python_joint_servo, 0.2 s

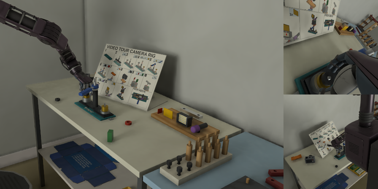R joints 64 27 -110 69 -138 74 -50, 535 -217 65, 0 0 -100, 45 -89 0, 44, tips 12 11 104, 20 68 105, 5 67 105, -8 34 54, -18 33 47. Torso joints 764. Base. Camera -222 -1622 636, 59 73 -34, 79 -62 3
arm.servo_j([1.125, 0.466, -1.911, 1.201, -2.415, 1.295, -0.880])
arm.gripper.move(0.044)
arm.move_thumb(0.012, 0.011, 0.104)
arm.move_index(0.020, 0.068, 0.105)
arm.move_middle(0.005, 0.067, 0.105)
arm.move_ring(-0.008, 0.034, 0.054)
arm.move_little(-0.018, 0.033, 0.047)
torso.move(0.764)
base.move(0.000, 0.000, 0.000)

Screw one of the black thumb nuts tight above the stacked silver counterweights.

arm.servo_j([1.172, 0.472, -1.969, 1.238, -2.375, 1.292, -0.853])
arm.gripper.move(0.045)
arm.move_thumb(0.013, 0.010, 0.104)
arm.move_middle(0.005, 0.068, 0.105)
arm.move_ring(-0.008, 0.034, 0.055)
arm.move_little(-0.018, 0.033, 0.048)
